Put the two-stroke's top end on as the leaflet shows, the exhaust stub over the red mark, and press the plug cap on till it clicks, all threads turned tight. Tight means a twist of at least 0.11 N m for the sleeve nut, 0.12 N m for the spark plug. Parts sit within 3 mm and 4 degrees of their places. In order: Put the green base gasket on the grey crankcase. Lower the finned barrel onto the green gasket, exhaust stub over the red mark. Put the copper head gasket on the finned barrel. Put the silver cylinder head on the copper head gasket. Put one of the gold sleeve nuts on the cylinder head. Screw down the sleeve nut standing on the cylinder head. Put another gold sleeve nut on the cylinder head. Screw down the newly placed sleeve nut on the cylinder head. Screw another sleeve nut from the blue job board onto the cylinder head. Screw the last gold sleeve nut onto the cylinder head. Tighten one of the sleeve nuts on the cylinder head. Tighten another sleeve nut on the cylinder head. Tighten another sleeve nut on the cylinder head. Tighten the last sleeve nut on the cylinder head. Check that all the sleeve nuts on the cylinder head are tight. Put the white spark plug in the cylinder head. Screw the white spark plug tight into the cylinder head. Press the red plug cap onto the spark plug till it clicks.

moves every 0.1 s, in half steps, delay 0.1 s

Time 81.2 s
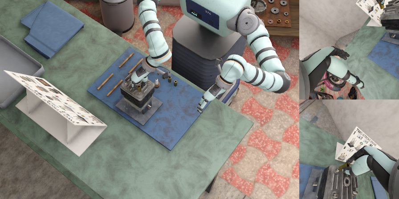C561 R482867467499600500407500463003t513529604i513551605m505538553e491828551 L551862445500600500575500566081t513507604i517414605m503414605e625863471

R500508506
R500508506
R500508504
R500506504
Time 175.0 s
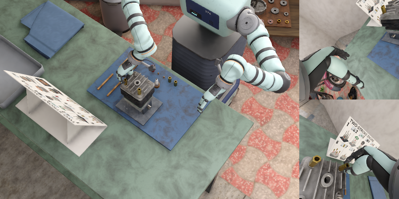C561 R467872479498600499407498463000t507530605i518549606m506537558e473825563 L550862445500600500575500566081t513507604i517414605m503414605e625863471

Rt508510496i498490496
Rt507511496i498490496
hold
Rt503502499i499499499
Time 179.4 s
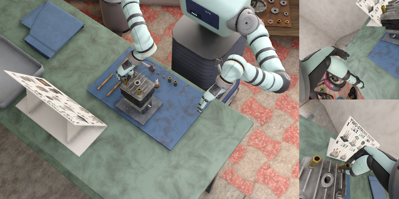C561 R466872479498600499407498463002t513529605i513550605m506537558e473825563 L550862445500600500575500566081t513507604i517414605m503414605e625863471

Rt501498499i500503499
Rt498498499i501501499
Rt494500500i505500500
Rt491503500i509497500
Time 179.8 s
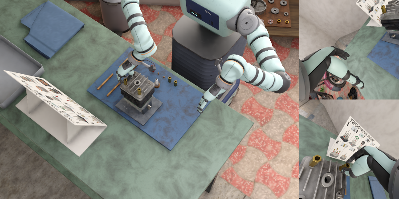C561 R467872479498600499407498463006t513527604i514553604m506537558e473825563 L551862445500600500575500566081t513507604i517414605m503414605e625863471

Rt491505500i509495500
Rt496506500i504494500
Rt502508499i499493499
Rt507510499i495491498
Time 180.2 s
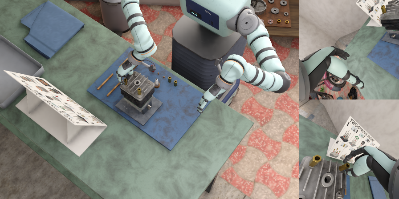C561 R467872479498600499407498463001t503530604i523549605m506537558e473825563 L551862445500600500575500566081t513507604i517414605m503414605e625863471

Rt508510498i495490497
Rt509507499i496493498
hold
Rt509508498i497492497
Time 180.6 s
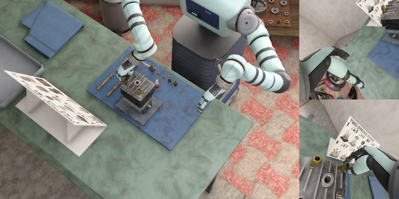C561 R467872479498600499407498463000t505532604i520548606m506537558e473825563 L551862445500600500575500566081t513507604i517414605m503414605e625863471

Rt508509497i497491496
Rt508509497i497491496
Rt508510496
Rt507511496i498490496
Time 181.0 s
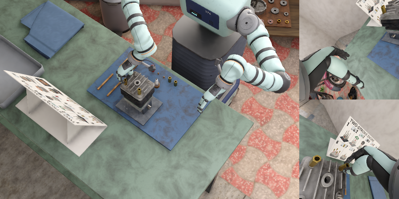C561 R467872479498600499407498463001t509529605i516550606m506537558e473825563 L550862445500600500575500566081t513507604i517414605m503414605e625863471

Ri499489496
hold
Rt502500499i500500499
Rt501497499i499503499
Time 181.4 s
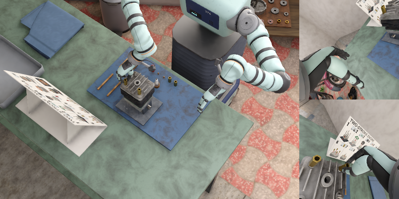C561 R467872479498600499407498463002t513529605i513550605m506537558e473825563 L550862445500600500575500566081t513507604i517414605m503414605e625863471

Rt500498499i500502499
Rt496499500i504501500
Rt492502500i508498500
Rt490504500i509496500
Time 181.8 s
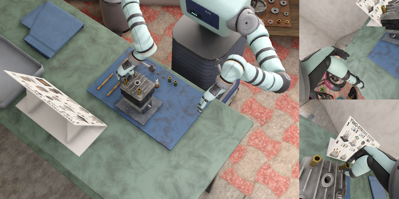C561 R467872479498600499407498463006t512526604i514553605m506537558e473825563 L551862445500600500575500566081t513507604i517414605m503414605e625863471

Rt494506500i506495500
Rt500507499i501493499
Rt506509499i497491498
Rt508510498i495490497
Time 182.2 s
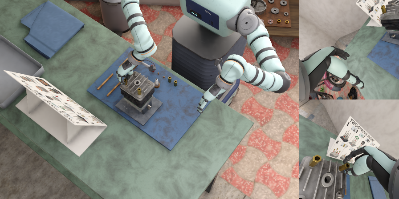C561 R467872479498600499407498463000t504531604i523548605m506537558e473825563 L551862445500600500575500566081t513507604i517414605m503414605e625863471

Rt509507499i496493498
Ri496493497
hold
Rt508508497i497492496
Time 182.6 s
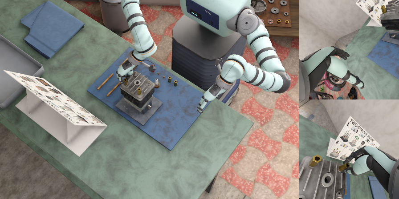C561 R467872479498600499407498463000t506531605i520548606m506537558e473825563 L551862445500600500575500566081t513507604i517414605m503414605e625863471

Rt508509497i497491496
Rt508510496
Ri498490496
hold
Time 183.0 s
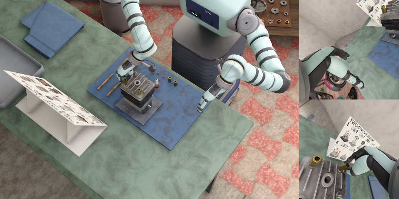C561 R467872479498600499407498463002t510529605i516550605m506537558e473825563 L550862445500600500575500566081t513507604i517414605m503414605e625863471

Rt506512496
Rt502501499i499499499
Rt502498499i499502499
Rt501497499i499502499
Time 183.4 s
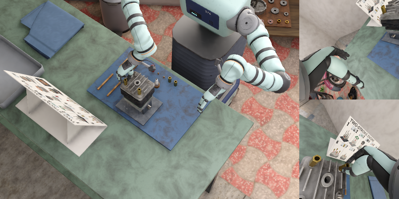C561 R467872479498600499407498463004t513528604i513551605m506537558e473825563 L550862445500600500575500566081t513507604i517414605m503414605e625863471

Rt498499500i502501500
Rt493501500i506499500
Rt490504500i509497500
Rt491505500i508495500
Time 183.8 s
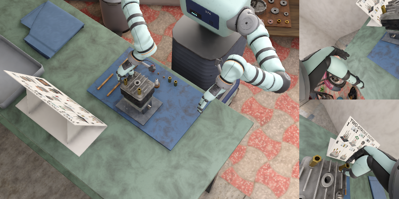C561 R467872479498600499407498463005t509527604i517552605m506537558e473825563 L551862445500600500575500566081t513507604i517414605m503414605e625863471

Rt497506499i503494499
Rt504508499i498492498
Rt508510498i495490497
Rt510507499i496492498
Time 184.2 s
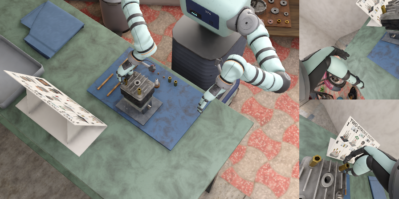C561 R467872479498600499407498463000t504532604i522547604m506537558e473825563 L551862445500600500575500566081t513507604i517414605m503414605e625863471

hold
R500498504i497492497
Rt508508498
Rt508509497i497491496
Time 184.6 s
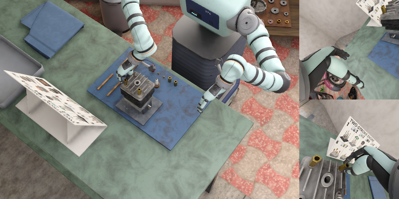C561 R467872479498600499407498463000t507531605i519549606m506537558e473825563 L550862445500600500575500566081t513507604i517414605m503414605e625863471

Ri497491496
Rt508510496i497490496
hold
hold
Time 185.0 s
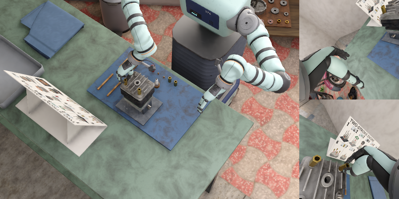C561 R467872479498600499407498463002t510529605i515550605m506537558e473825563 L550862445500600500575500566081t513507604i517414605m503414605e625863471

Rt503502499i500498499
Rt502499499i500501499
Rt502497499i500503499
Rt500498500
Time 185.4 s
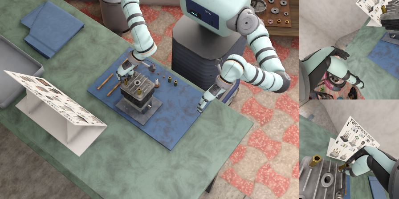C561 R467872479498600499407498463004t513527604i513552605m506537558e473825563 L550862445500600500575500566081t513507604i517414605m503414605e625863471

Rt495500500i504500500
Rt491503500i508497500
Rt490505500i509495500
Rt494506500i505494500
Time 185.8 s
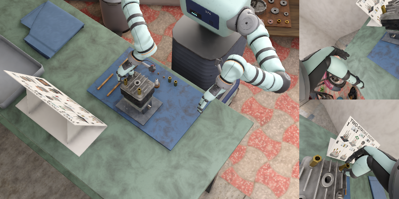C561 R467873479498600499407498463005t509527604i517552605m506537558e473825563 L551862445500600500575500566081t513507604i517414605m503414605e625863471

Rt501507500i500493499
Rt506509499i496491498
Rt508510498i495490497
Rt509507499i496493498
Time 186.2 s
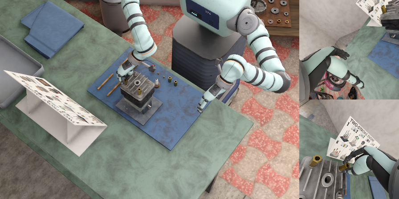C561 R467872479498600499407498463000t504532604i521547605m506537558e473825563 L551862445500600500575500566081t513507604i517414605m503414605e625863471

hold
Rt509507498
hold
Ri498491496
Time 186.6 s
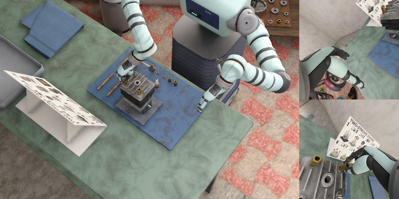C561 R467872479498600499407498463000t507531605i519548606m506537558e473825563 L550862445500600500575500566081t513507604i517414605m503414605e625863471

Rt507509497i497491496
Rt507510497
Rt507510497
hold
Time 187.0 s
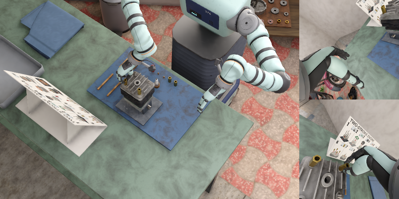C561 R467872479498600499407498463001t509530605i517549606m506537558e473825563 L550862445500600500575500566081t513507604i517414605m503414605e625863471

Rt501500499i500499499
Rt499498499i501502499
Rt499498499i502502499
Rt497500499i503500499
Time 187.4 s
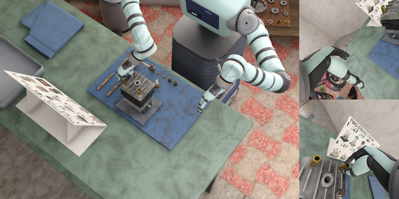C561 R467873479498600499407498463004t509528604i517551605m506537558e473825563 L550862445500600500575500566081t513507604i517414605m503414605e625863471

Rt495502500i504498500
Rt495503500i505497500
Rt497504500i504496500
Rt500505500i500495499
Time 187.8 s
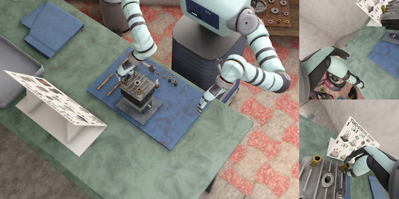C561 R467872479498600499407498463003t505529604i521550605m506537558e473825563 L551862445500600500575500566081t513507604i517414605m503414605e625863471

Rt505508499i497492498
Rt508510498i495490497
Rt509508499i495492498
hold
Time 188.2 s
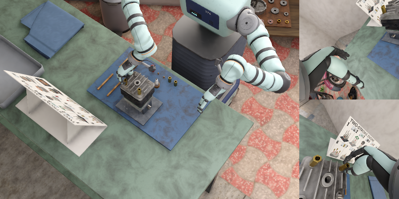C561 R467872479498600499407498463000t505531604i522547605m506537558e473825563 L551862445500600500575500566081t513507604i517414605m503414605e625863471

hold
Ri498492497
hold
Rt507508498
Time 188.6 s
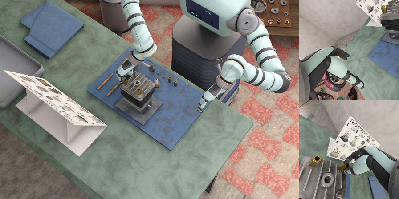C561 R467872479498600499407498463000t506530605i519549606m506537558e473825563 L550862445500600500575500566081t513507604i517414605m503414605e625863471

hold
hold
hold
Rt505510497i499490496
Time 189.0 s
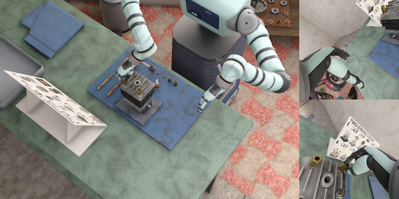C561 R467872479498600499407498463000t507530605i519549606m506537558e473825563 L550862445500600500575500566081t513507604i517414605m503414605e625863471

Rt501506498i501494497
Rt497501499i503499499
R500498504t497500499i504500499
Rt500498500i501502500
Rt504497500i496503500
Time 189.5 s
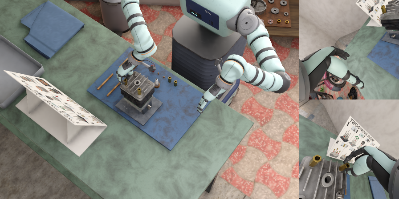C561 R467873479498600499407498463001t504530604i522549605m506537558e473825563 L550862445500600500575500566081t513507604i517414605m503414605e625863471

Rt507496500i492503500
Rt507497500i492502500
Rt499500500i501500500m500500501
Rt502499500i498500500m499499504
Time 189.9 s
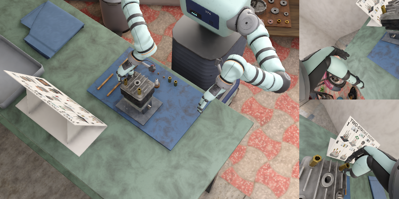C561 R467873479498600499407498463006t510527604i516553605m506537558e473825563 L551862445500600500575500566081t513507604i517414605m503414605e625863471

Ri498500500
R500496504t504496500i497503500
R500482504t502493500i498507500
R500464504
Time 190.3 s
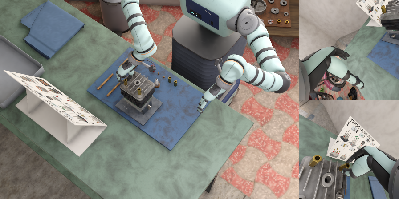C561 R467873479498600499407498463007t512525604i514554605m505536562e473825563 L551862445500600500575500566081t513507604i517414605m503414605e625863471

R502448506
R510438512
R532448530
R558466550e500470522
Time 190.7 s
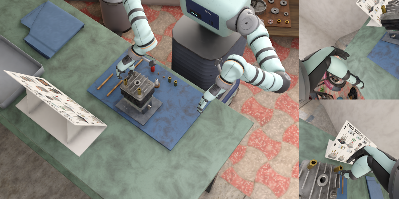C561 R468862480498600499407498463016t513520604i513560605m505536562e475821564 L550862445500600500575500566081t513507604i517414605m503414605e625863471

R574482562e496472528
R580494568e498474526
R584500570502500498500
R584500570
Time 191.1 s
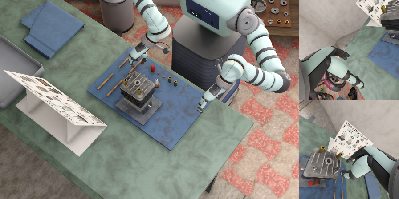C561 R485858494497600499407497463016t513519604i513560605m505536562e475812572 L551862445500600500575500566081t513507604i517414605m503414605e625863471

R584504570
R584510568
R578530562502500498500
R568554552
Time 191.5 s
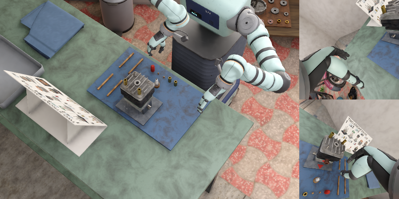C561 R503861509498600499407497463016t513519604i513560605m505536562e478807574 L551862445500600500575500566081t513507604i517414605m503414605e625863471

R550576532
R530594514502500496500e496552450
R518602504e490564448
R510604498
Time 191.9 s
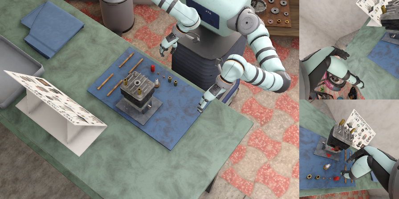C561 R513876514499600500407499463016t513519604i513560605m505536562e479813568 L551862445500600500575500566081t513507604i517414605m503414605e625863471

R508602498
R510600498
R508588498
R506572498
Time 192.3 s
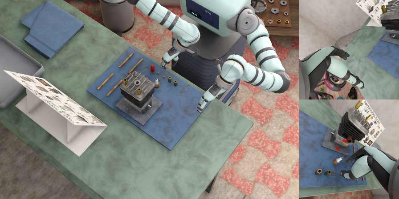C561 R515902513499600500407500463016t513519604i513560605m505536562e479830555 L551862445500600500575500566081t513507604i517414605m503414605e625863471

R504550500500500498500
R502530502
R500512502
R500502502
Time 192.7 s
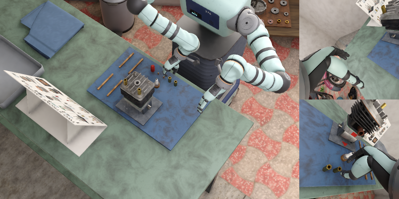C561 R516913512500600501407500463016t513519604i513560605m505536562e480835553 L550862445500600500575500566081t513507604i517414605m503414605e625863471

Re496512498
hold
hold
R498506502
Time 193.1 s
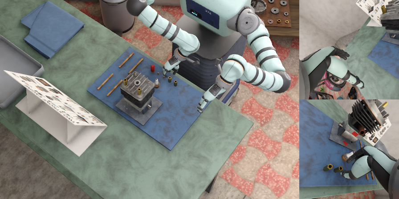C561 R516913512500600501407500463016t513519604i513560605m505536562e480836553 L551862445500600500575500566081t513507604i517414605m503414605e625863471

R498518504498502500500
R498528504
R498530504
R498524502
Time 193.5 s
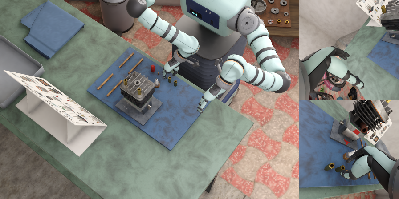C561 R516918512500600500407500464016t513519604i513560605m505536562e480841551 L551862445500600500575500566081t513507604i517414605m503414605e625863471

R500516502
hold
R500500504
hold
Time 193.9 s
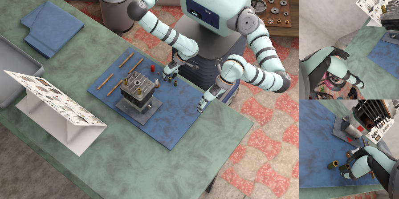C561 R516922512500600500407500464016t513519604i513560605m505536562e480842550 L551862445500600500575500566081t513507604i517414605m503414605e625863471

hold
Rt500502500i500498500
Rt500504500i500496500
Ri500496500
Rt500504500i500495500
Rt500503500i500495500
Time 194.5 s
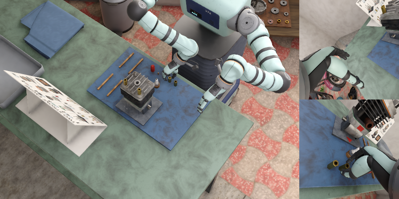C561 R516922512500600500407500464011t513523604i513556605m505536562e480842550 L551862445500600500575500566081t513507604i517414605m503414605e625863471

Rt500503500i500495500
Rt500503500i500495500
Rt500503500i500495500
Rt500503500i501495500
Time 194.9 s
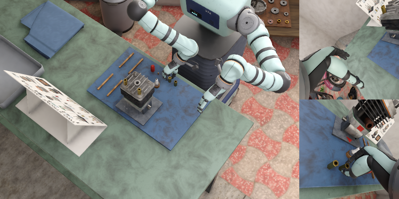C561 R516922512500600500407500464005t513526604i513551606m505536562e480842550 L551862445500600500575500566081t513507604i517414605m503414605e625863471

Rt500501500i501497499
Rt500505498i501494497m500500499
Rt501510497i501490496m500500497
Rt501511497
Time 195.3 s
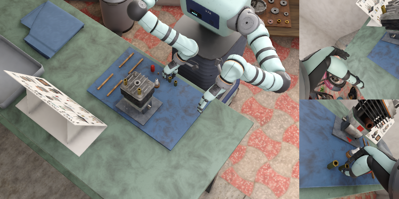C561 R516922512500600500407500464004t513526604i513549605m505537561e480842550 L550862445500600500575500566081t513507604i517414605m503414605e625863471

Rm500500497
Rm500500497
hold
Rm500500497
R500494502
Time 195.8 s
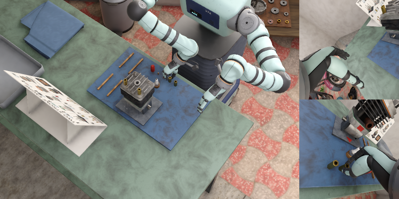C561 R516922512500600500407500464003t513527604i513549605m505537557e480842550 L551862445500600500575500566081t513507604i517414605m503414605e625863471

R500480502
R498462502m500500498
R498440502
R496420498
